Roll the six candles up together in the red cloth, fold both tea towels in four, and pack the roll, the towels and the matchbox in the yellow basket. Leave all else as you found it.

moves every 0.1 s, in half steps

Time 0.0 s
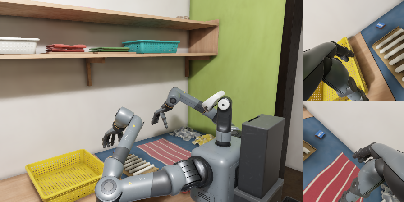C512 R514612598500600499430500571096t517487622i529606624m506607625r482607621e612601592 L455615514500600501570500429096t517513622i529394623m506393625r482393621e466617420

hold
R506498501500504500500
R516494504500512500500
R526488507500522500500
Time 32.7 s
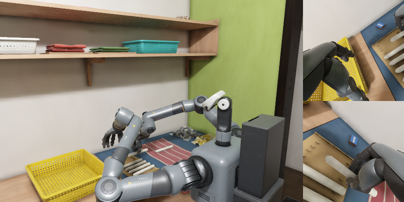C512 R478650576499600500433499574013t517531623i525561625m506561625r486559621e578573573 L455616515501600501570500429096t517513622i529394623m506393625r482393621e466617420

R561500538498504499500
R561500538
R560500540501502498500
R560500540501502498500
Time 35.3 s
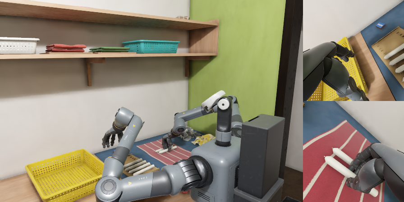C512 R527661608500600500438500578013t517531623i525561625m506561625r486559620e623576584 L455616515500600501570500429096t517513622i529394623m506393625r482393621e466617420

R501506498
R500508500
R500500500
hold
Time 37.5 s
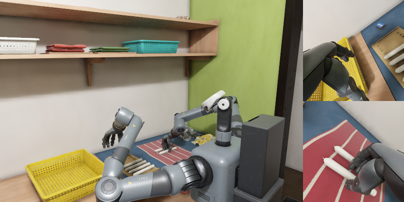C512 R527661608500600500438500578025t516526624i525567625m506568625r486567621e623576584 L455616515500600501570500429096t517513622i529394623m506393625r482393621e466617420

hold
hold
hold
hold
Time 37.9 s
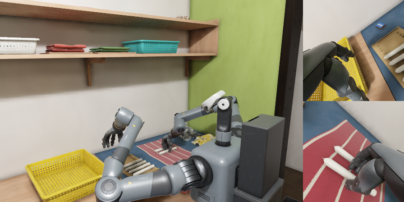C512 R527661608500600500438500578025t516526624i525567625m506568625r486568621e623576584 L455616515500600501570500429096t517513622i529394623m506393625r482393621e466617420

R500484500
R498466499
R492450493
R485444485
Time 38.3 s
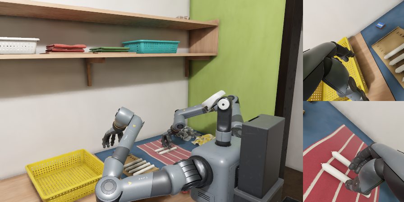C512 R526655607500600500438500578025t516526624i525567625m506568625r486568621e625575583 L455615515500600501570500429096t517513622i529394623m506393625r482393621e466617420

R467460473
R451484460500498500500
R444496453e441482495
R442500452500498500500e438482493
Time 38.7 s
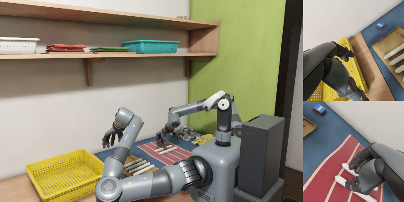C512 R515650598500600500437500578025t516526624i525567625m506568625r486568621e617571582 L455616515500600500570500429096t517513622i529394623m506393625r482393621e466617420

R444500453502496501500
R445500454
R444500453500498500500
R444500453500498500500
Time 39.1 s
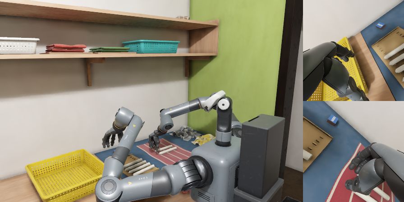C512 R503650588500600500435500576025t516526624i525567625m506568625r486568621e603569580 L455615515500600500570500429096t517513622i529394623m506393625r482393621e466617420

R444500453500496500500
R445500454
R444500453e439496478
R444500453500498500500e441496474
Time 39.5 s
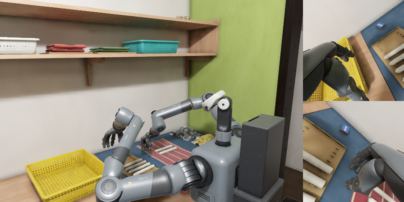C512 R492650579501600500434500575025t516526624i525567625m506568625r486568621e590569577 L455615515500600500570500429096t517513622i529394623m506393625r482393621e466617420

R444498453502496501500
R444498453
R445500454499498502500
R444502456499496502500
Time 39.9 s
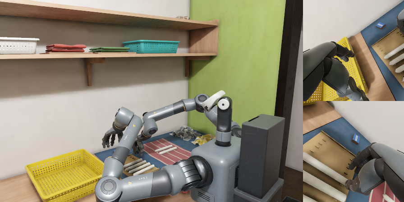C512 R478650567500600500433500574025t516526624i525567625m506568625r486568621e577571571 L455616514500600500570500429096t517513622i529394623m506393625r482393621e466617420

R446510457
R452522458500498500500
R468530471
R483530486
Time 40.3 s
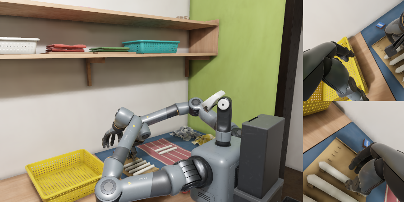C512 R469655560501600500431500573025t516526624i525567625m506568625r486568621e567575566 L455616514500600501570500429096t517513622i529394623m506393625r482393621e466617420

R495518497
hold
hold
hold
R500500500
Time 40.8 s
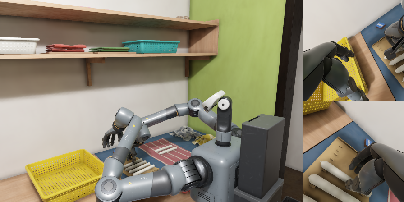C512 R468656560500600500432500573025t516526624i525567625m506568625r486568621e566576566 L455616514500600501570500429096t517513622i529394623m506393625r482393621e466617420

R500502500
R501504498
R501506498
R501510498
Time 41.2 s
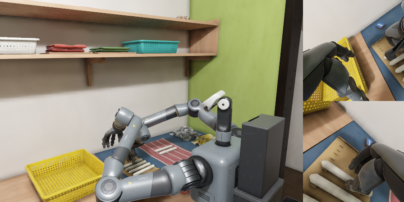C512 R468657559500600500432500573025t516526624i525567625m506568625r486568621e566577566 L455616514501600501570500429096t517513622i529394623m506393625r482393621e466617420

R500510500
R500510500
R500510500
R501510498
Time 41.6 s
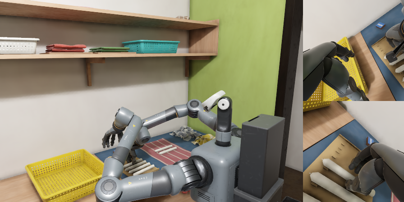C512 R468660559500600500432500573025t516526624i525567625m506568625r486568621e565578566 L455616515501600501570500429096t517513622i529394623m506393625r482393621e466617420

R500510500
R500510500
R502508501
R502506501
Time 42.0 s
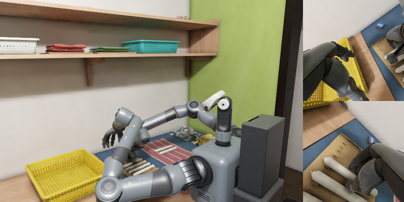C512 R468661559500600500431500573025t516526624i525567625m506568625r486568621e564578566 L455616514500600501570500429096t517513622i529394623m506393625r482393621e466617420

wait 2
Rt501500500
hold
Rt500503500i500496500m500497500r500498500
R501502498t500505500i499494500m500495500r500496500
Rt500505500i499494500m500495500
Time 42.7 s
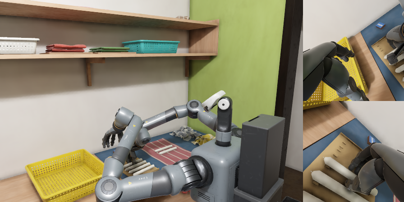C512 R469661559500600500431500573021t516527624i525564625m506565625r486566621e564578566 L455615514500600501570500429096t517513622i529394623m506393625r482393621e466617420

Rt500506500i499494500m500495500r500496500
Rt500506500i499494500m500495500r500496500
Rt501501500i500499500m500495500r500496500
R502504501t501505498i500496498m500499499r501493500
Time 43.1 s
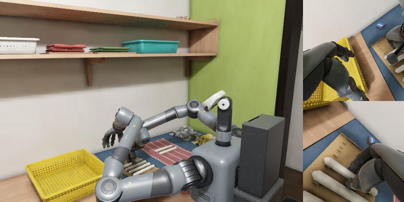C512 R469661559500600500432500573015t516529625i525560626m506560625r486561621e564578566 L455615514500600501570500429096t517513622i529394623m506393625r482393621e466617420

Rt501510497i500494498r501493500
Rt501514496i499493497m500498498r500499500
Rr500498499
Rr500497499
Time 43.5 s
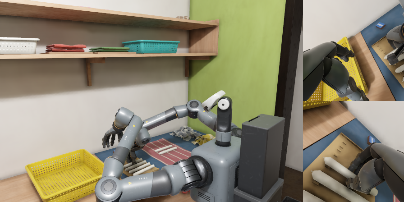C512 R469661559500600500431500573013t516530624i525560625m506561624r486559621e565578566 L455616514500600501570500429096t517513622i529394623m506393625r482393621e466617420

Rr500498499
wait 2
R500496500
R500490500
R500482500
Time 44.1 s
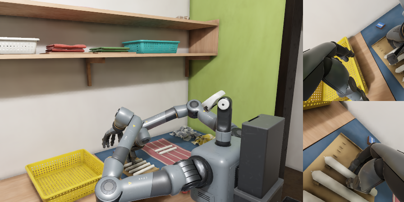C512 R469661559500600500431500573013t516530624i525560625m506561624r486559621e565578566 L455616515501600501570500429096t517513622i529394623m506393625r482393621e466617420

R502474501
R500472500
R500472500
R500478500e505486496
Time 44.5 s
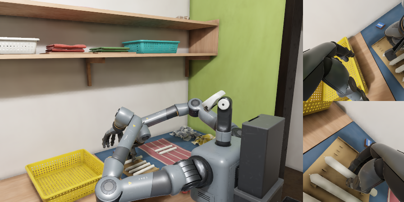C512 R469655559500600500431500573013t516530624i525560625m506561624r486559621e566576566 L455615515500600501570500429096t517513622i529394623m506393625r482393621e466617420

R500486500
R500492500
hold
hold
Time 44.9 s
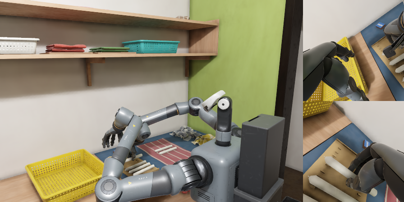C512 R469653559500600500431500573013t516530624i525560625m506561624r486559621e567574565 L455616515500600501570500429096t517513622i529394623m506393625r482393621e466617420

hold
R514496508
R528494515
R546490525500502500500
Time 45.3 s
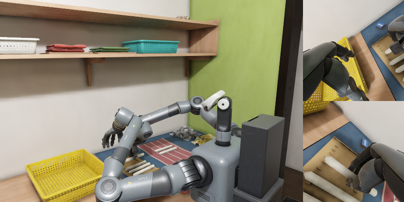C512 R471652561500600500432500573013t516530624i525560625m506561624r486559621e569573567 L455616514501600501570500429096t517513622i529394623m506393625r482393621e466617420

R558488532
R562490536500502500500
R562494536500504500500
R560496535
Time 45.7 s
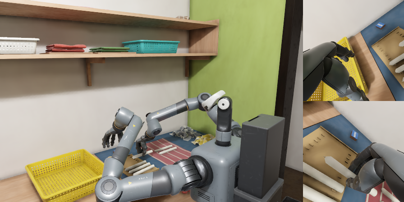C512 R486650569499600501433499575013t516530624i525560625m506561624r486559621e582569573 L455616515501600501570500429096t517513622i529394623m506393625r482393621e466617420

R560498535498502499500
R561502538498504499500e558490516
R563502539501504498500
R562500536501504498500
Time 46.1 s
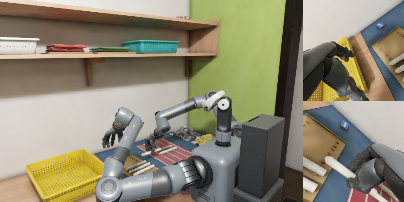C512 R498650577500600500435500576013t516530624i525560625m506561624r486559621e595567577 L455616515501600501570500429096t517513622i529394623m506393625r482393621e466617420

R560502535
R562502536500504500500
R562500536500504500500
R562500536
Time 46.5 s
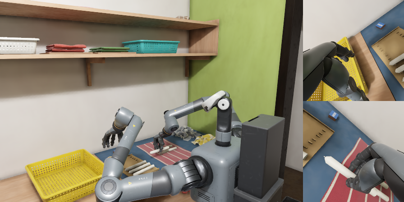C512 R513651585499600500437499578013t516530624i525560625m506561624r486559621e609568580 L455616515501600501570500429096t517513622i529394623m506393625r482393621e466617420

R562502536501504498500t501512497i499493498r500497499
R559506537e559508501
R558512536498504499500e557510500
R554524534
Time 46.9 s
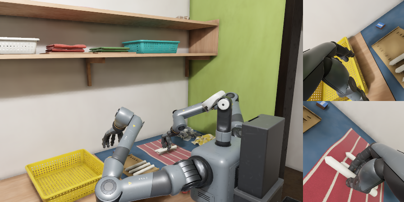C512 R526653593499600500439500579013t516530624i525560625m506561624r486559621e623570581 L455615514501600501570500429096t517513622i529394623m506393625r482393621e466617420

R547536530
R534538525501500498500
R521530516
R510516508
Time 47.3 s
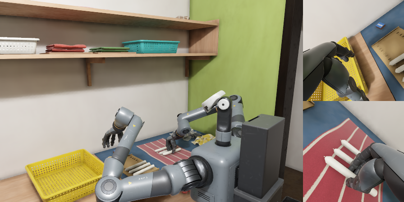C512 R533660598500600500439500579013t516530624i525560625m506561624r486559621e629574581 L455616515501600501570500429096t517513622i529394623m506393625r482393621e466617420

hold
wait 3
R500500500
R499502502
R498504504
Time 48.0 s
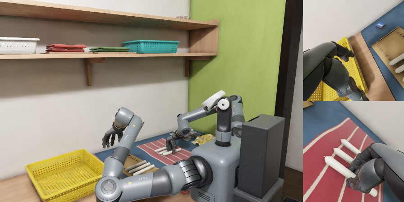C512 R533660598500600500439500579013t516530624i525560625m506561624r486559621e629574582 L455615514500600501570500429096t517513622i529394623m506393625r482393621e466617420

R494504506
R493504508
R493502508
R495500509
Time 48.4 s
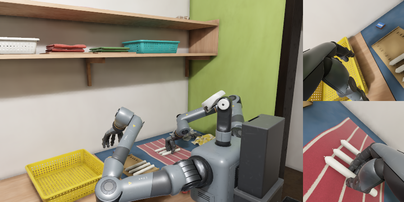C512 R532661600500600500439500579013t516530624i525560625m506560624r486559621e628575582 L455616515500600501570500429096t517513622i529394623m506393625r482393621e466617420

R495500509
R493502508
R493502508
R495502509
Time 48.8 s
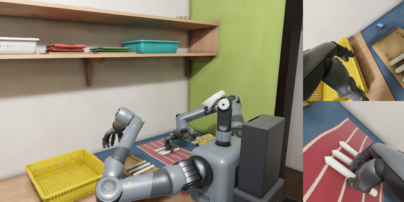C512 R530661602500600500439500579013t516530624i525560625m506560624r486559621e626575583 L455615514500600501570500429096t517513622i529394623m506393625r482393621e466617420

R495504509
R494504506
R495506504
R498506504m500499500r500497498
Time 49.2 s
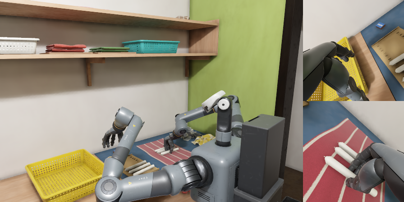C512 R529662603500600500439500579013t516530624i525560625m506560624r486559621e625575583 L455616514500600501570500429096t517513622i529394623m506393625r482393621e466617420

hold
hold
Rt501511497r500499499
hold
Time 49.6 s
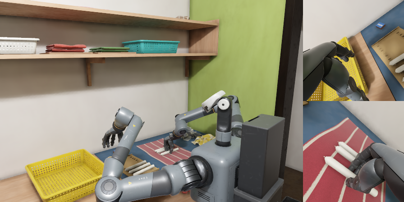C512 R529662603500600500439500579013t516530624i525560625m506561624r486559620e625575583 L455615514500600501570500429096t517513622i529394623m506393625r482393621e466617420

Rt501506499i500497499m500499500r500499500
Rt501500500i500500501m500499500r500499500
Rt500499500i500501500m500501500r500501500
R500498500t500499500i500501500m500502500
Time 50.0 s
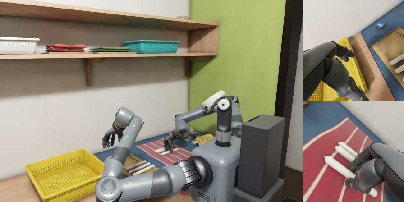C512 R529662603500600500439500579016t517529624i525561626m506561625r486559620e625575583 L455615515500600501570500429096t517513622i529394623m506393625r482393621e466617420

Rt500498500i500502500m500503500r500503500
Rt500497500i500503500m500503500r500503500
Rt500496500i501506500m500505500r499506500
Rt500498500r500505501
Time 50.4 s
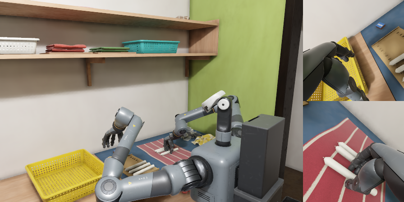C512 R529662603500600500439500579021t517526624i525564625m506564625r486562620e625575583 L455616515500600501570500429096t517513622i529394623m506393625r482393621e466617420

Rr500504501
Rt500501500
Ri500500499m500501500
hold
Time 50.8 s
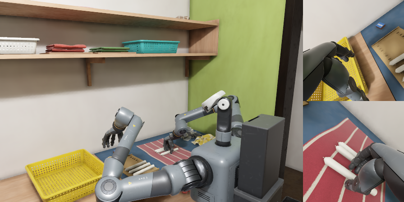C512 R529662603500600500439500579026t517526624i525568625m506568625r486567621e625575583 L455616515500600501570500429096t517513622i529394623m506393625r482393621e466617420

hold
hold
hold
hold
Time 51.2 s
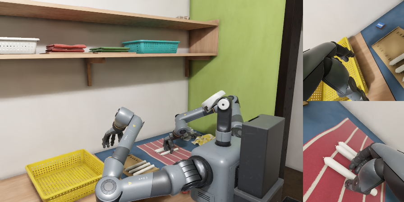C512 R529662603500600500439500579025t517526624i525568624m506568625r486567621e625575583 L455616515500600501570500429096t517513622i529394623m506393625r482393621e466617420

hold
hold
R501484498
R501466498
R496448495
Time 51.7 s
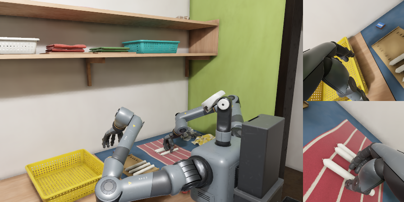C512 R529659603500600500439500579025t517526624i525568624m506568625r486567621e626575582 L455616515501600500570500429096t517513622i529394623m506393625r482393621e466617420

R488440489e506482489
R472458473500498500500e482478492
R455480457e457476495
R446494452500498500500
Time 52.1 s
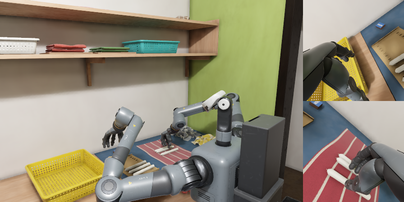C512 R524650598500600500439500579025t517526624i525568624m506568625r486567621e623570581 L455615515500600501570500429096t517513622i529394623m506393625r482393621e466617420

R446498450500496500500
R447500450
R447500450499496502500
R447500450
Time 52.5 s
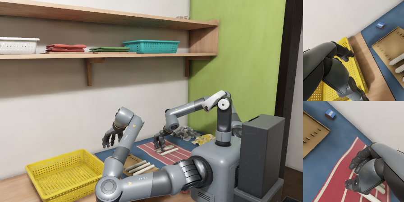C512 R512650587500600500437500577025t517526624i525568624m506568625r486567621e610568580 L455615515500600500570500429096t517513622i529394623m506393625r482393621e466617420

R447500450500498500500
R448500449500496500500e439488482
R447498448
R447498450502496501500
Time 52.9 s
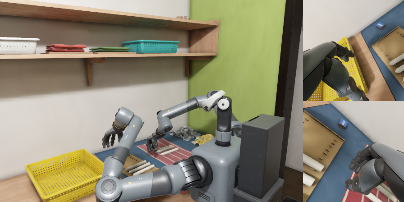C512 R500649576500600500435500576025t517526624i525568624m506568625r486567621e596566577 L455616515500600500570500429096t517513622i529394623m506393625r482393621e466617420

R447500450
R447500450499498502500
R447500450499496502500
R447500450
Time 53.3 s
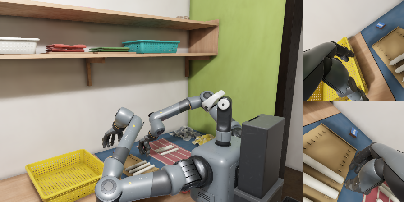C512 R490650566500600500434500575025t517526624i525568624m506568625r486567621e584567572 L455616515500600500570500429096t517513622i529394623m506393625r482393621e466617420

R449502451500498500500
R451510452500498500500e447508468
R455520457500496500500
R468526471
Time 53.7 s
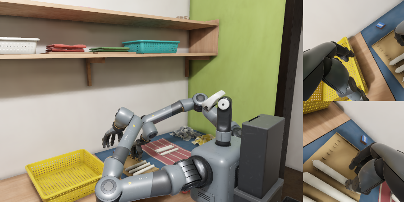C512 R477652554500600500431500573025t517526624i525568624m506568625r486567621e572569566 L455616514500600500570500429096t517513622i529394623m506393625r482393621e466617420

R484528484
R494518494
hold
R502500501
